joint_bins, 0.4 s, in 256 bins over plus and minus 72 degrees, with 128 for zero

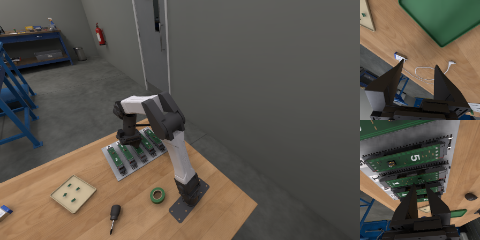R joints 1 19 93 65 75 -81, 420 -289 918, 4 26 -97, -99 13 0, 23. L joints -11 -8 110 56 80 16, 350 315 985, 40 -10 -91, -38 89 -26, 75. Camera -101 -63 1507, 53 -57 -63, -73 -68 0

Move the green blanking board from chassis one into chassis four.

128 128 131 125 128 128 79 128 128 128 128 128 128 255
